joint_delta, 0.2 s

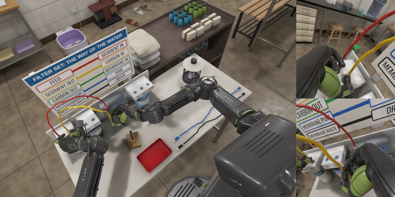R joints 77 23 -77 105 25 -62 133, 567 78 209, 32 79 -52, 93 -37 0, 0, tips 17 34 107, 19 50 109, 7 45 62, -10 44 56, -22 42 51. L joints 81 42 -81 96 19 -80 152, 677 242 203, 82 -25 -52, -29 -96 0, 10, tips 17 -29 106, 17 -66 108, 6 -43 73, -10 -40 65, -21 -39 58. Torso joints 356. Base. Camera 132 219 947, 43 -38 -82, -73 -68 -7

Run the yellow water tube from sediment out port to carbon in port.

R512464506469499474506501t502514493i503487490m500500500r500499499l500500500 L490550507563504510493501t500500500i500499500m500500501r500500500l500500502 B500500500
